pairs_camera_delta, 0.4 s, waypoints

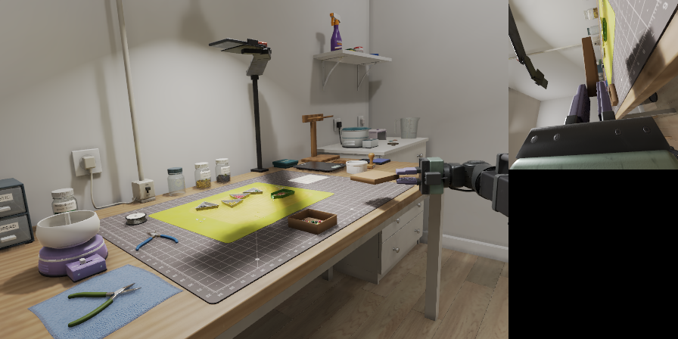R 423 19 908, -94 3 34, 10 98 17, 15. Base. Camera 293, -6 -98 -18

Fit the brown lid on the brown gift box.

position x=-132 y=+34 z=-80 rotation rx=-1.5 ry=-11.1 rz=-5.1 grip=-3 | base forward=+0 left=+0 turn_left=+0.0
